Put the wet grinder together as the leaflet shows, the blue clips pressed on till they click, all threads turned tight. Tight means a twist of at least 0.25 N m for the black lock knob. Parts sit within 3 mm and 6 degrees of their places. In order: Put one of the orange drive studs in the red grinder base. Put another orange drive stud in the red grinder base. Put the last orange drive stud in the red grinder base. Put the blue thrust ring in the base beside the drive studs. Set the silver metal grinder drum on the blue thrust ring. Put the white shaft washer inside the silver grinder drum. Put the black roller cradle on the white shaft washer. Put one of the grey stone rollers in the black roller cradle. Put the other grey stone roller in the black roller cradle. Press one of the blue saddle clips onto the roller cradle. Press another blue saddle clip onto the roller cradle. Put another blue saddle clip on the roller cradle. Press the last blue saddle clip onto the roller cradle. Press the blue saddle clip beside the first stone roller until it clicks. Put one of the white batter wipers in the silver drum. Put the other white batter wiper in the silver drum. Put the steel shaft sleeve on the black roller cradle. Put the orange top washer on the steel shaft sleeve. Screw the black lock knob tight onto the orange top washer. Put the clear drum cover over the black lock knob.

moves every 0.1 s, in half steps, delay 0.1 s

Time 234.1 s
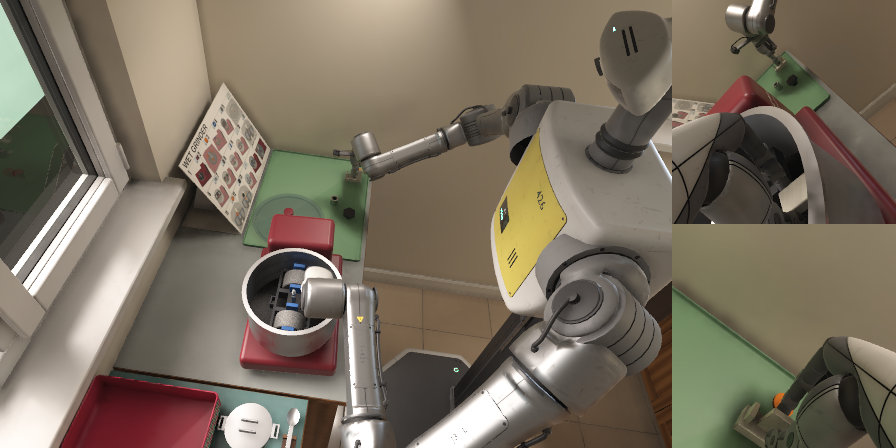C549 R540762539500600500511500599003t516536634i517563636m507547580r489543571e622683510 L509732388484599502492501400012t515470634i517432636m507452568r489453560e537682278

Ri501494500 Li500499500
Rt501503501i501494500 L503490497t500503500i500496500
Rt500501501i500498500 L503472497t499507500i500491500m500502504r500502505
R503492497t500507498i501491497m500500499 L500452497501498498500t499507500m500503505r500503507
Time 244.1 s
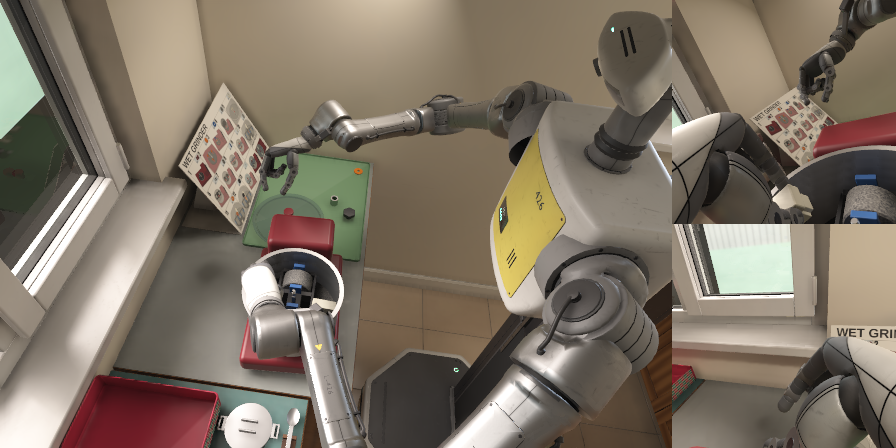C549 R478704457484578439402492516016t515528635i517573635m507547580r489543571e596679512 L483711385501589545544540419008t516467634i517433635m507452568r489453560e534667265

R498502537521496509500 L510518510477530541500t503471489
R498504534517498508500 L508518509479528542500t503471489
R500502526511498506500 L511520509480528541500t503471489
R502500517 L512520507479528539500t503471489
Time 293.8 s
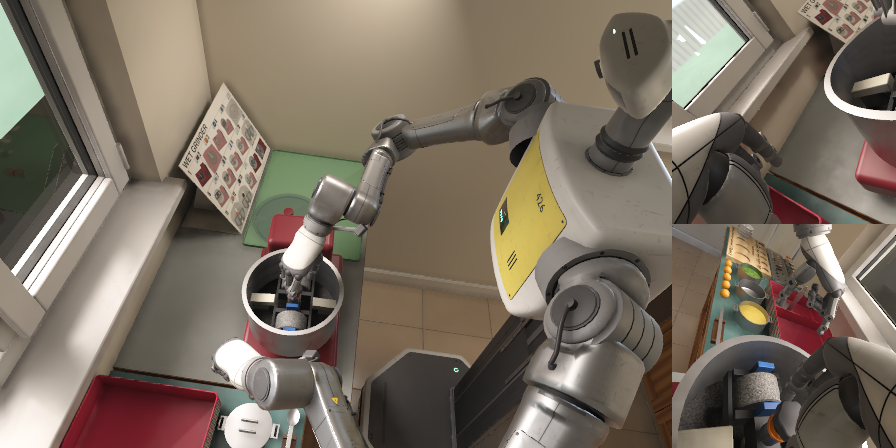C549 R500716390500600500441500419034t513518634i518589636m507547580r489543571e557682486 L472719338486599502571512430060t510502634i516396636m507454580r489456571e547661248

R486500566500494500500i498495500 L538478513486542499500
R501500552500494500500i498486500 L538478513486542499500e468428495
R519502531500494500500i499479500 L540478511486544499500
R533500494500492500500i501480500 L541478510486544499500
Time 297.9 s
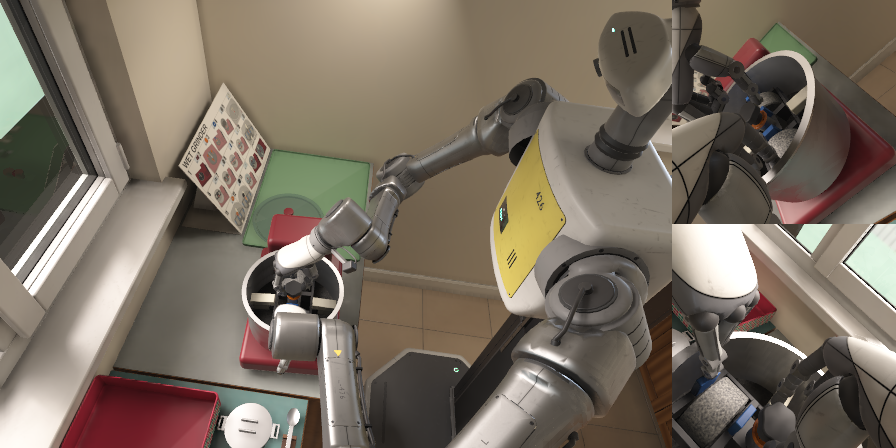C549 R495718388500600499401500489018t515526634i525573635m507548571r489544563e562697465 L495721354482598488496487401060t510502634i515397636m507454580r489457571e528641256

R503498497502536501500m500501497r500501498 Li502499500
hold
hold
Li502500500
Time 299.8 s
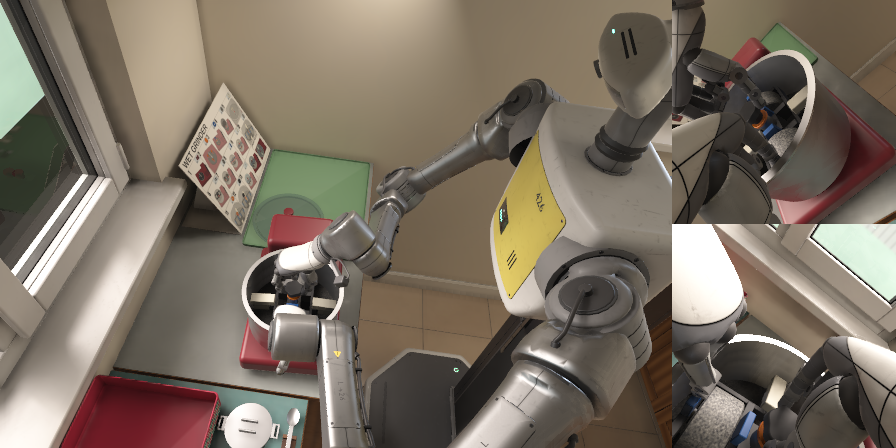C549 R495718387500600500400500509019t515526634i517574635m507549568r489547560e562700456 L494721353482598489496488401060t510502634i516396635m507454580r489457571e528641256

hold
Rt500499500
R502498504i499500500
Rt500496500i500503500
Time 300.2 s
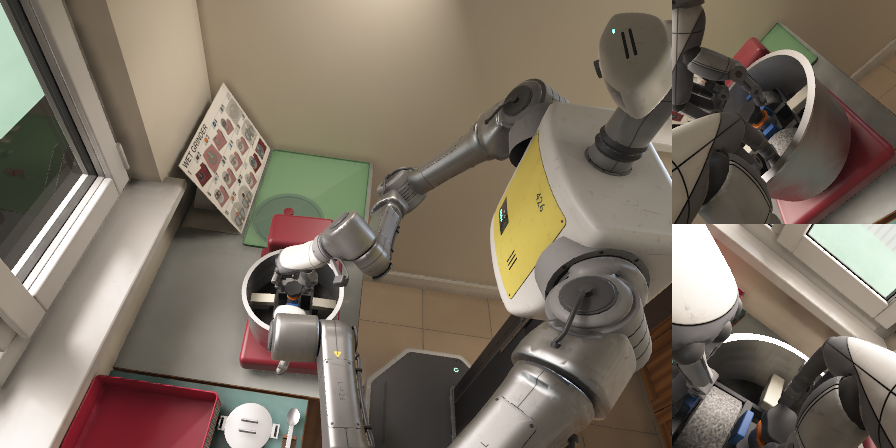C549 R496718388500600500401500511022t514524634i517577636m507549568r489547560e563701456 L494721353482598488496488401060t510502634i516396635m507454580r489457571e528641256

Rt499495500i499505500m500499505r500498504
Rt499496500m500499506r500497507 Li501501501
Rt500499500i500501499m500500506r500497507 Li501501501
R502496501t500499500i500501499m500500506r500499506 L503500500
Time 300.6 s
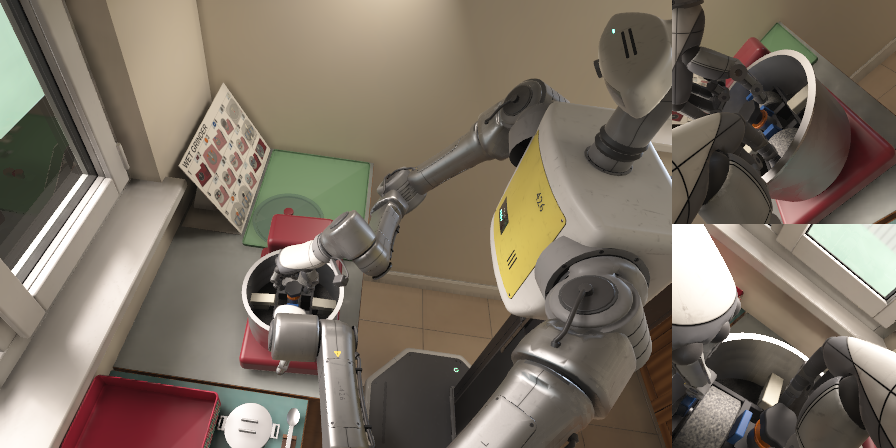C549 R496718388500600500401500511028t514520634i516581636m507547572r489545564e563701456 L494721354482598488496487401060t510502634i517397635m507454580r489457571e528641256

R502488501t499496500i500504500m500499506r500500504 L503482500
R502478504t499493500i500508500 L500460500498498499500
R504468508502498501500t499491500i500510500 L488446496503484500500i499500500
R506468515503498500500t498490500i500511500r500500501 L476448488510468500500
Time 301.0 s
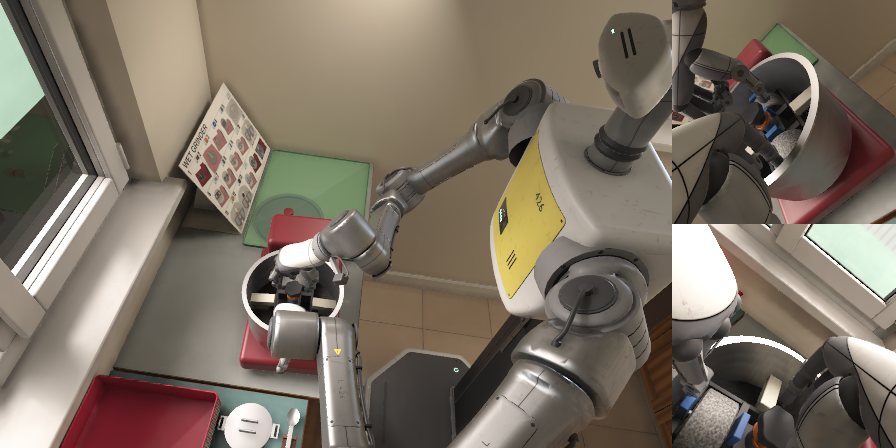C549 R495716388500600500401500511034t513516634i516585635m507547579r489544571e562700455 L494718353482598488496487401060t510502634i517397636m507454580r489457571e528639256

R506482533506496499500t499492500 L461466479514456501500
R505500548510494500500 L450484475517450501500
R505516558511492499500 L446498474517448501500
R506524553511492499500e511490550 L446508474517448501500
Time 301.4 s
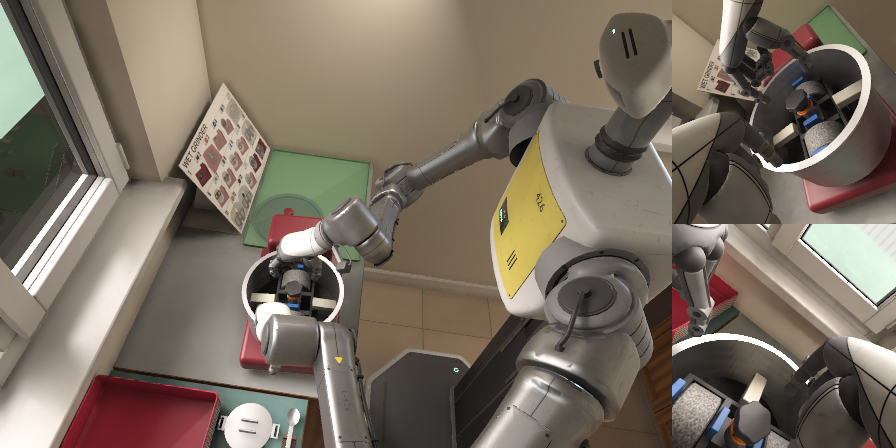C549 R496712394500600504400499508049t511506634i516596635m507547580r489544571e562699460 L486710349485599492525496403060t510502634i516397636m507454580r489457571e533640251

R506530543510494498500 L447516473517446501500
R505530529507496498500 L449520474517446501500
R504528514 L452526474516446503500
R503524505 L456532475516448503500
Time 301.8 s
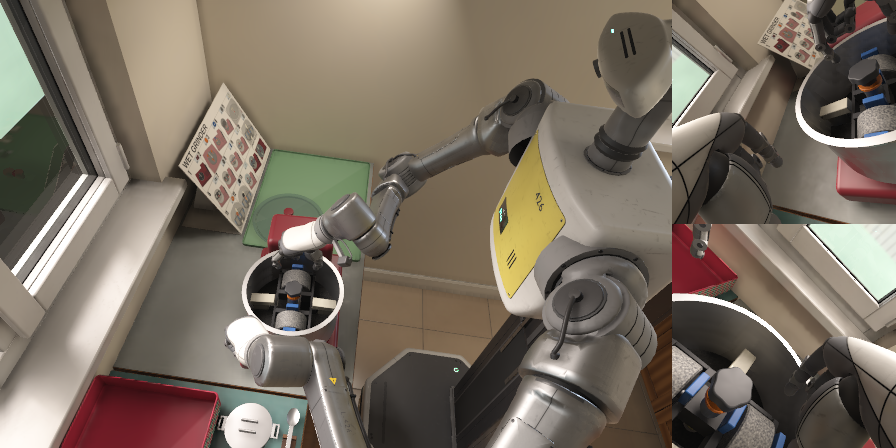C549 R497718403501599511400500504050t511505634i516596635m507547580r489544571e565698468 L475713344488599499559507420060t510502634i516397636m507454580r489457571e540650248

R503514503 L461534479516452503500
R503506503 L467534484513458503500
L474532487510466503500
L482528491507476503500
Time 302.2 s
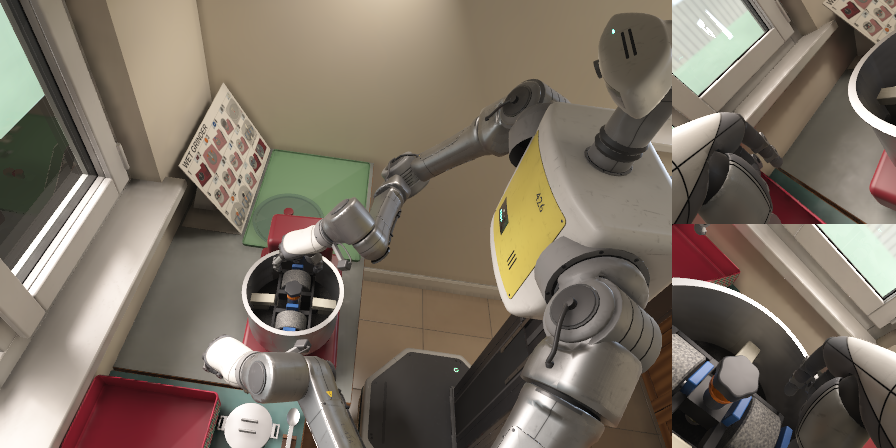C549 R497721404501599511400501503050t511505634i516596635m507547580r489544571e566699469 L466720339486599506583515446060t510502634i516397636m507454580r489457571e546665251

R502498501 L490516497503486503500
hold
hold
hold
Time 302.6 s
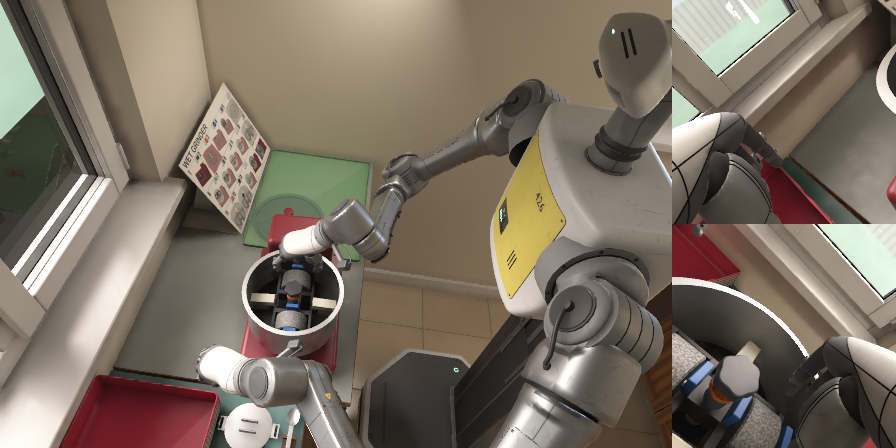C549 R497722404501599511400501504050t511505634i516596635m507547580r489544571e566699469 L463723338484598508588517457060t510502634i516397636m507454580r489457571e549672254

hold
hold
L503498500
L506496499
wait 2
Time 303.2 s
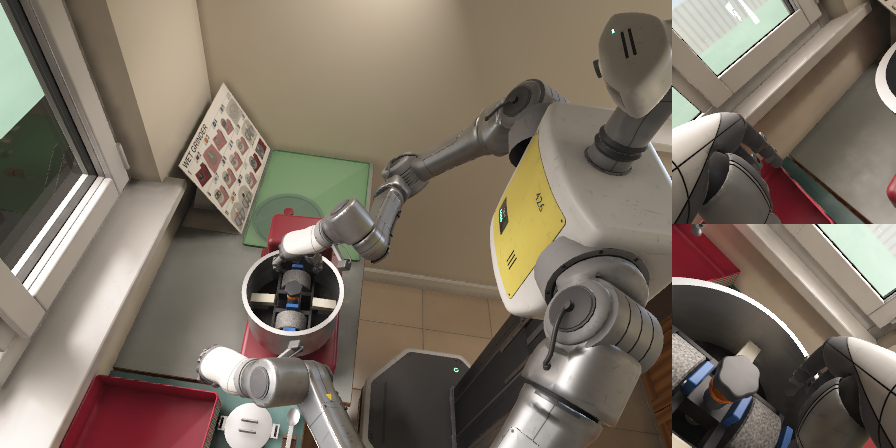C549 R497722404501599511400501504050t511505634i516596635m507547580r489544571e566699469 L463723337484598508588518456060t510502634i516397636m507454580r489457571e549672254

L502498501
hold
R501510498
R501530496502500501500
R501542496
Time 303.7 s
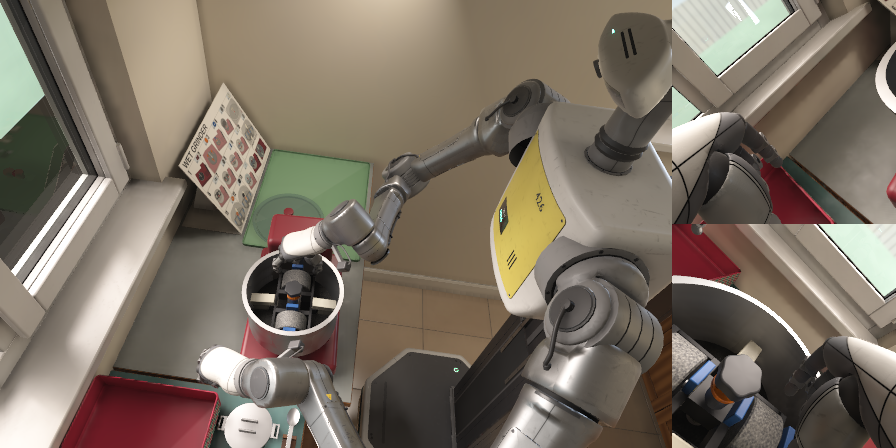C549 R497723403501599511400500504050t511505634i516596635m507547580r489544571e567699469 L463723337484598508588518456060t510502634i516397636m507454580r489457571e549672254

R501542498
R502530501
hold
R504502501
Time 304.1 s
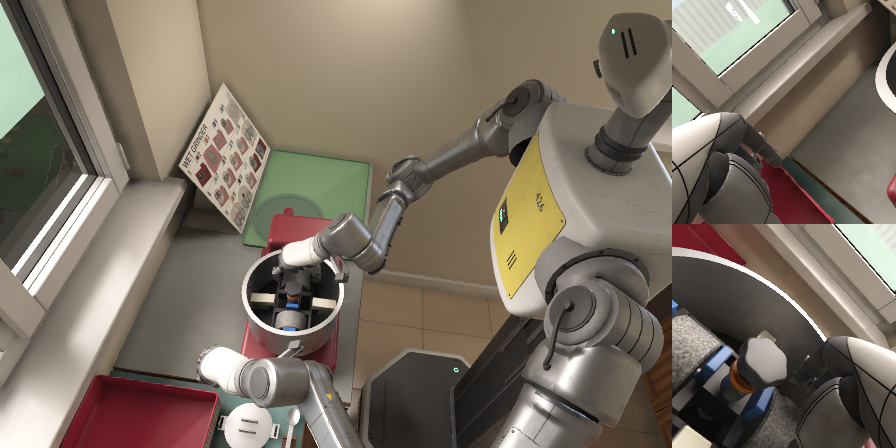C549 R496731403501599512400500504050t511505634i516596635m507547580r489544571e569701468 L463723337484598508588518456060t510502634i516397636m507454580r489457571e549672254

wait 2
R502498501
Rt500502500i500497500
Rt501505500i500494500
Rt501508500i500491500
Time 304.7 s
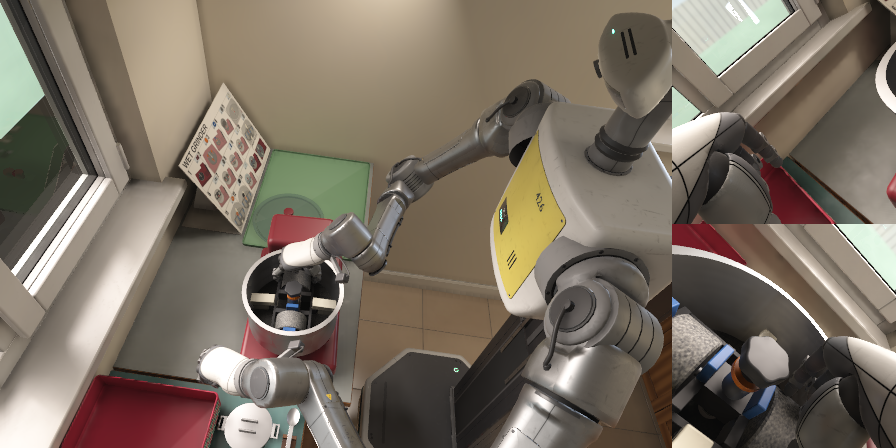C549 R497731403501599512400500504048t511506634i516594635m507547580r489544571e570701468 L463723337484598508588518456060t510502634i516397636m507454580r489457571e549672254

Rt502510500i500494500
Rt501504500i500499500
Rt500501500i500497500
Rt500505500i501491500m500500499r500500498
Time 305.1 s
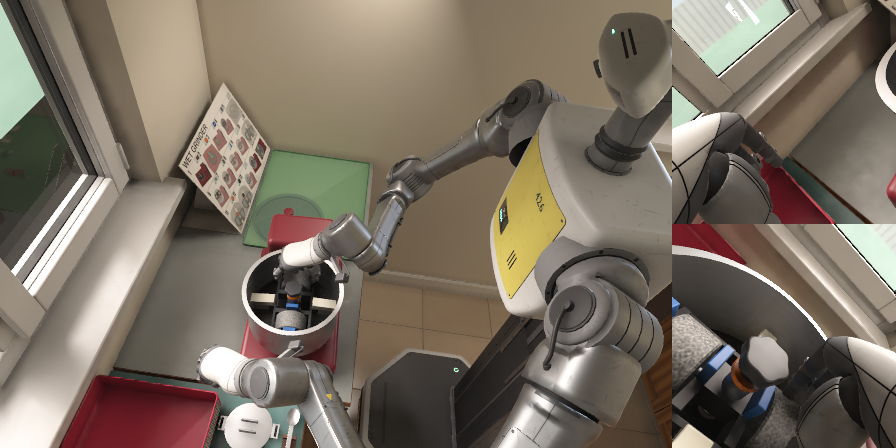C549 R497731403500599512400500504039t512513634i516590635m507547580r489544571e570701468 L463723337484598508588518456060t510502634i516397636m507454580r489457571e549672254

Rt500505500m500500497r500500497
Rt500506500r500500497
Rt500506500m500500497r500501497
Rt500506500m500501497
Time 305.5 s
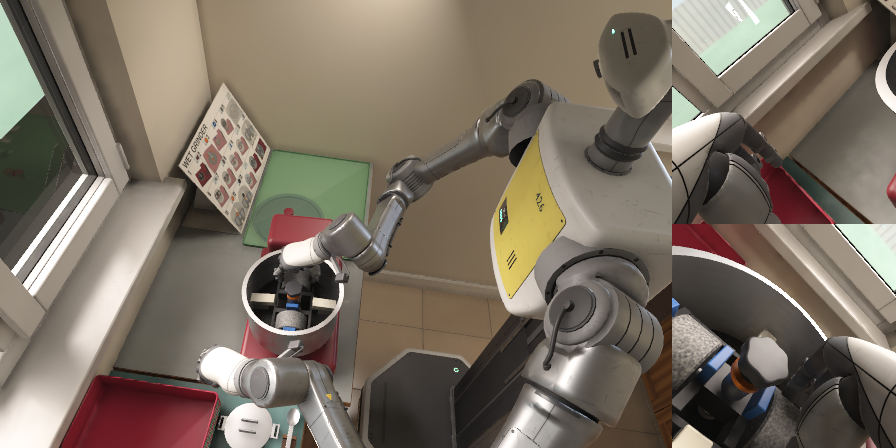C549 R496731403500599512400500504038t512513634i517588635m507547577r489544568e569701468 L463723337484598508588518456060t510502634i516397636m507454580r489457571e549672254

Rt500506500
R503500500t500506500r500500499
R501500498
R503500497
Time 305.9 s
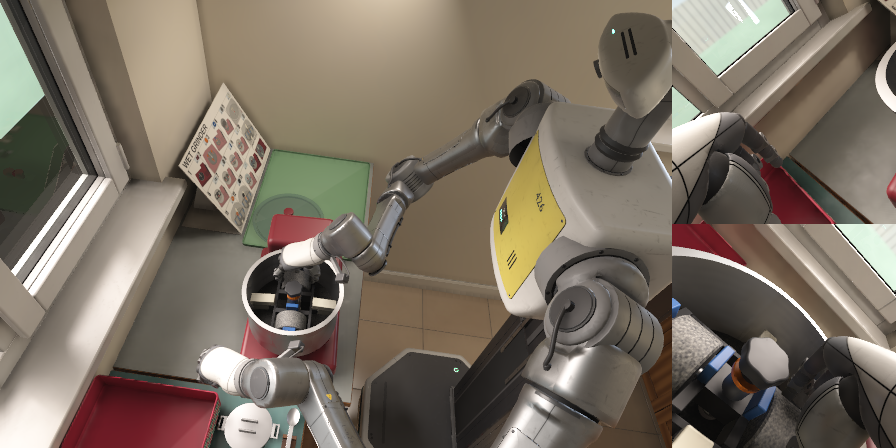C549 R496731402500599512400500504039t512513634i517588635m507548574r489545566e569701468 L463723337484598508588518456060t510502634i516397636m507454580r489457571e549672254

R503500497
hold
hold
hold
Rt500504500i500495500
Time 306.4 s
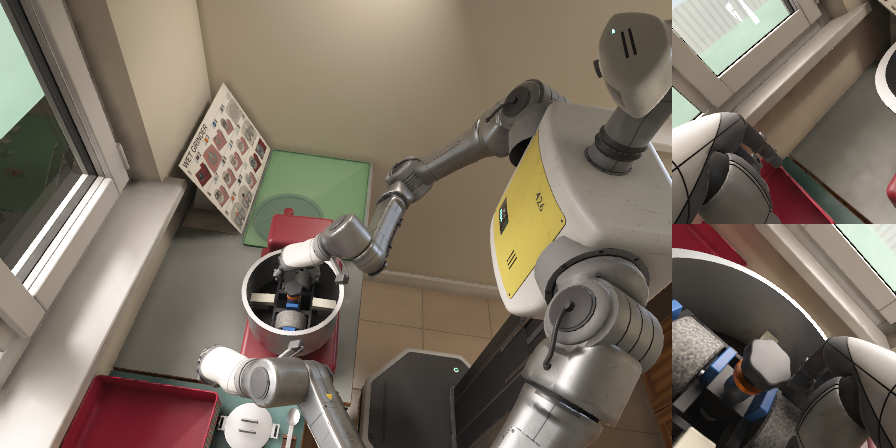C549 R496731402500599512400500504039t512513634i516588635m507548574r489544566e569701467 L463723337484598508588518456060t510502634i516397636m507454580r489457571e549672254

Rt500501500i500499500
Rt500499500i500501500
R502496501e493494505
R502482501t500499500i500501500
R503466503t500499500
R503454503t499496500i500505500m500500502r500500502
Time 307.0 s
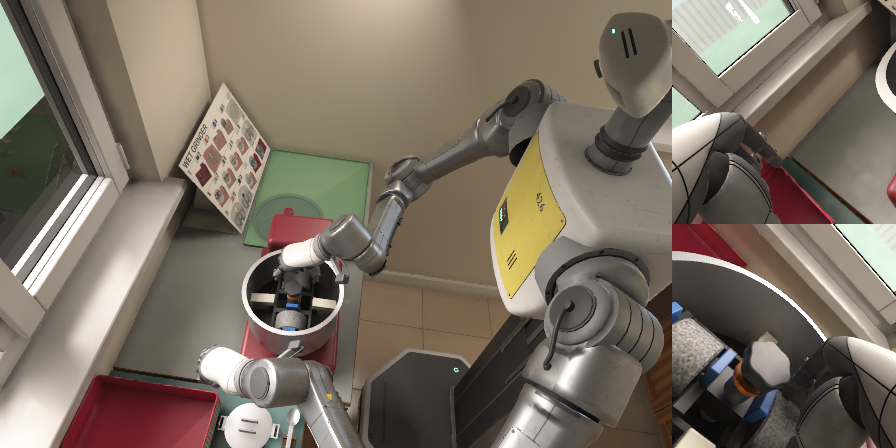C549 R496730402500599512400500504041t512512634i516589635m507548574r489544566e568700468 L463723337484598508588518456060t510502634i516397636m507454580r489457571e549672254

R502450501t499495500i500506500m500500504r500499503
R502466501m500500504r500499504
Rm500500503
Rr500500502
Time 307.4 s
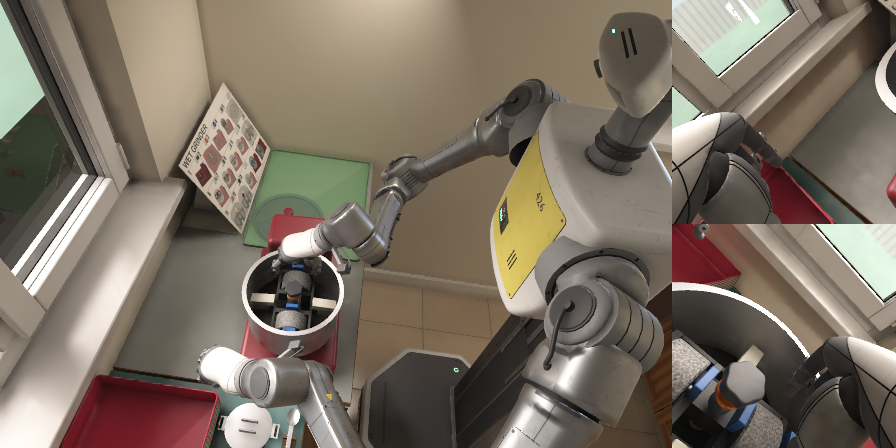C549 R496721402500599512400500504048t511507634i516595636m507547578r489544569e566699467 L463723337484598508588518456060t510502634i516397636m507454580r489457571e549672254

R502498501m500500501
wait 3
R503498500
hold
hold
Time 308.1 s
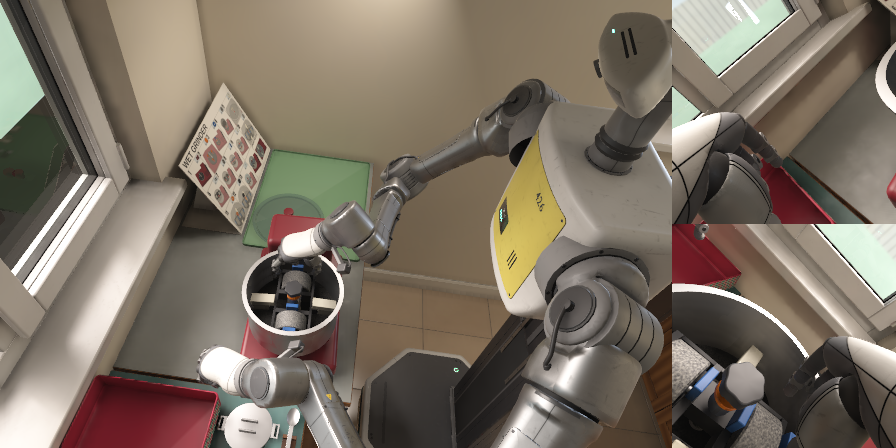C549 R496721402501599512400500504049t511506634i516595636m507547580r489544571e565699467 L463723337484598508588518456060t510502634i516397636m507454580r489457571e549672254

hold
R501482518t500501500i500497500
R498464537t501504500i500493500
R494450565497502500500t501508500i500491500e495476547
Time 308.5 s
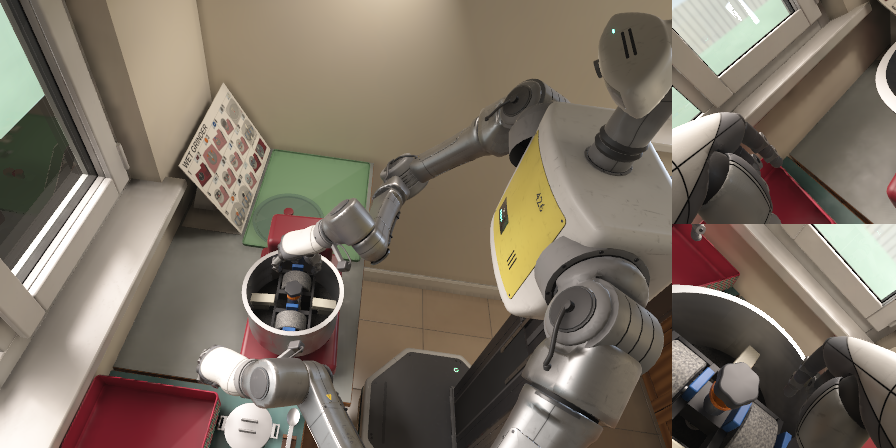C549 R496719404501599512400500503048t511507634i516594636m507547580r489544571e565699467 L463723337484598508588518456060t510502634i516397636m507454580r489457571e549672254

R491446585496504502500t502509500i500490500
R490452605496506502500t502509500i500495500
R490466618496506499500t501507500i500495500
R486486625496506499500t499501500i500496500
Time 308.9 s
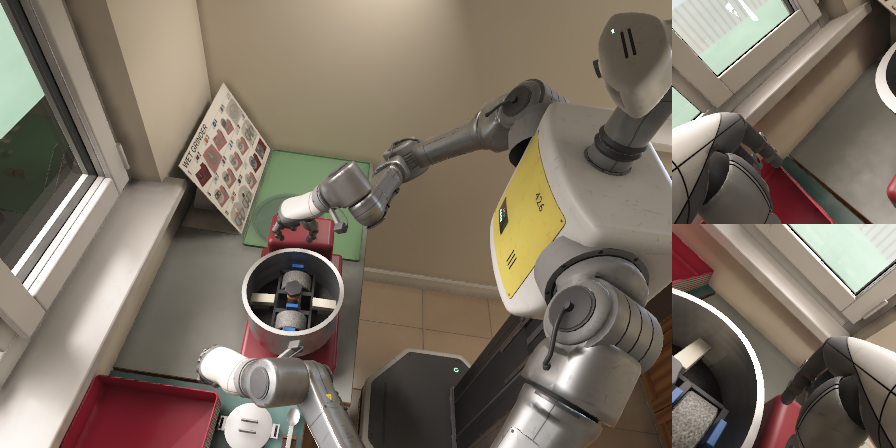C549 R494709422500600509400499506032t513517634i516583636m507547580r489544571e567694479 L463723338484598508588518456060t510502634i516397636m507454580r489457571e549672254

R486506625497506500500t499496500i500499500e553470581
R488524624497506500500t500499500i500499500
R487536621496506502500i500499500
R488550616496506502500t501508499i501492499m500500499r500500499
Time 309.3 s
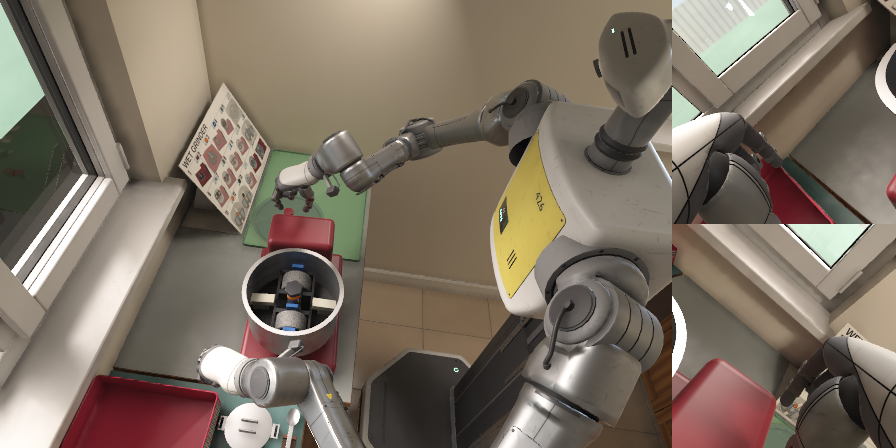C549 R490712448501600506401501510031t513517634i516581636m507547580r489544571e578688496 L463723338484598508588518456060t510502634i516397636m507454580r489457571e549672254

R489560609497506503500t500502500i500500499m500500501r500500501
R488570604497506503500t500502500i499502500r500500501
R489580596496506502500
R491590588496506502500
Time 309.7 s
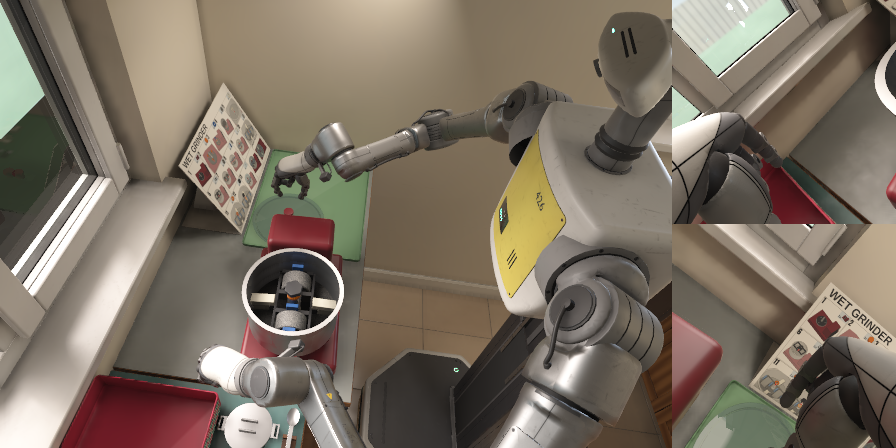C549 R487725471501600503401500515027t514520634i516580635m507547580r489544572e590686504 L463723338484598508588518456060t510502634i516397636m507454580r489457571e549672254

R492598576496504502500e522510498
R496600556497504503500e513516487
R498594537499504502500
R500576516
